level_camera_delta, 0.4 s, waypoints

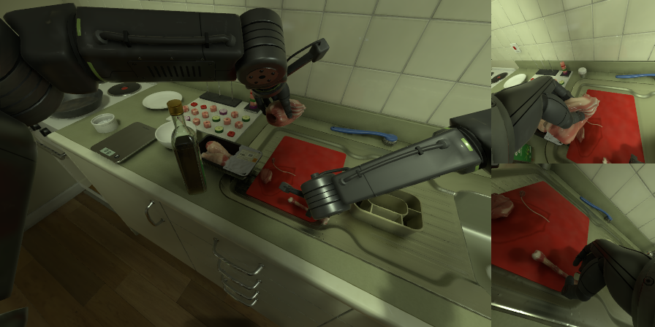R 186 466 302, -4 100 3, 63 0 78, 12, tips 14 22 90, 15 56 91, 5 36 62, -9 33 55, -18 33 50. L 90 222 400, 46 88 9, 20 0 -98, 3, tips 15 -25 104, 19 -42 106, 5 -40 106, -11 -39 102, -24 -40 91. Base. Head 1 44. Camera 491, 0 70 72, 100 0 0

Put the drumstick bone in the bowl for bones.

R501530500500500500501t500500500i499500500m500500500r500500500l500500500 L500500500500500500497t501472489i497518491m499508495r501503499l501500500 B500500500 E501500
